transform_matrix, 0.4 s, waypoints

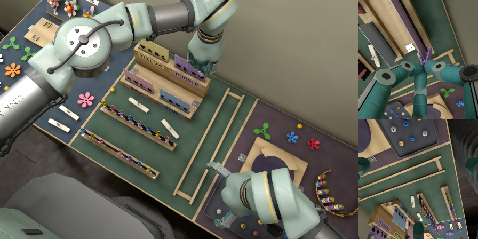R 365 -219 199, 6 17 -98, -62 78 9, 135, tips 0 -76 146, 65 37 147, -65 38 146. L 640 4 186, 0 1 -100, 100 3 0, 3, tips 0 18 144, 4 1 145, -6 1 144. Base. Camera 224 -139 897, 32 16 -93, 51 -86 3
right matrix: -0.780 -0.622 0.063 0.365 -0.606 0.778 0.167 -0.219 -0.152 0.092 -0.984 0.199; gripper: 0.135; thumb: 0.000 -0.076 0.146; index: 0.065 0.037 0.147; middle: -0.065 0.038 0.146
left matrix: -0.035 0.999 0.002 0.640 0.999 0.035 0.013 0.004 0.013 0.002 -1.000 0.186; gripper: 0.003; thumb: 0.000 0.018 0.144; index: 0.004 0.001 0.145; middle: -0.006 0.001 0.144
base: 0.000 0.000 0.000

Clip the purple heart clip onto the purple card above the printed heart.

right matrix: -0.780 -0.622 0.063 0.366 -0.606 0.777 0.167 -0.219 -0.152 0.092 -0.984 0.199; middle: -0.066 0.038 0.146
left matrix: -0.021 1.000 -0.002 0.640 1.000 0.021 0.006 0.004 0.006 -0.002 -1.000 0.184; gripper: 0.025; thumb: 0.000 -0.003 0.132; index: -0.027 0.016 0.117; middle: 0.024 0.014 0.118
base: 0.001 0.000 0.000
